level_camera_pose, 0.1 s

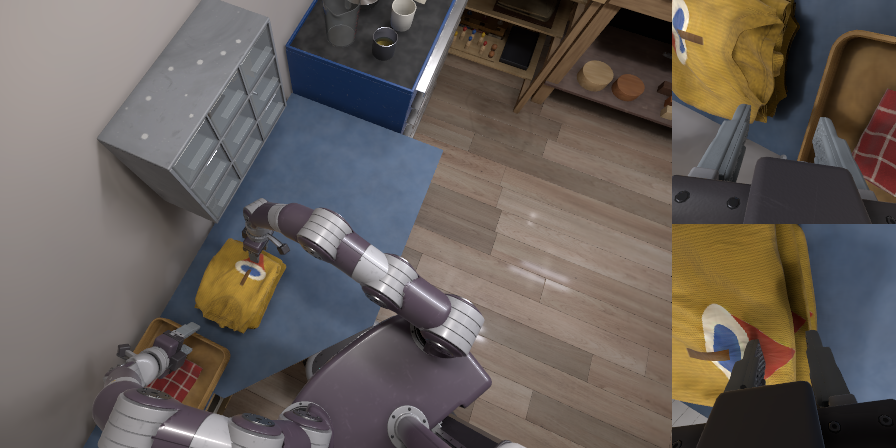R -235 1104 292, -18 96 -20, 39 26 88, 40. L -390 1035 38, 22 88 41, -37 47 -80, 60. Base. Camera 1957, 0 94 33, 100 0 0
R441776323482596480539526588040 L402759259522588541463547420060 B500500500

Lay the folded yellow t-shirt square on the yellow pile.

R441778323483597481539525589037
